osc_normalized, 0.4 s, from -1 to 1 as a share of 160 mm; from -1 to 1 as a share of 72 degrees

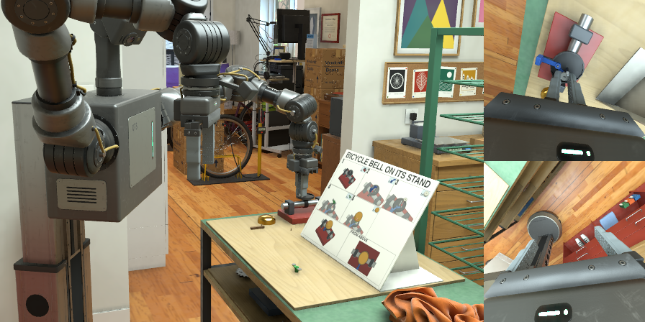R 367 -407 1253, 0 0 -100, 0 -100 0, 110. L 515 507 962, 0 0 -100, 64 -77 0, 15. Base. Camera 570 -1373 1477, -13 97 -22, 99 14 2

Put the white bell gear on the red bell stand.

[0.000, 0.000, 0.000, 0.000, 0.000, 0.000, -1.00, 0.000, 0.000, 0.027, 0.000, 0.000, 0.000, 0.49, 0.000, 0.000, 0.000]
